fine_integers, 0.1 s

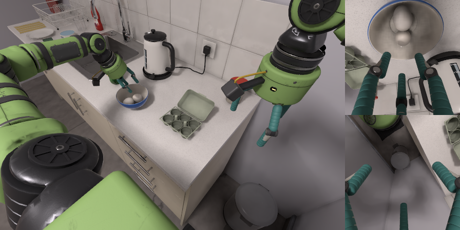R 407 76 296, 0 0 -100, 0 100 0, 102. L 417 586 129, 41 -6 -91, -12 99 -12, 47. Camera 109 54 580, 49 45 -74, 68 -74 0
40692,7590,29607,-17,-31411,2,10193,41719,58627,12882,-1998,27185,-1282,4687

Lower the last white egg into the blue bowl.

40642,7587,29626,-15,-31421,-4,10197,37126,58631,17675,-2014,27250,-1387,4687
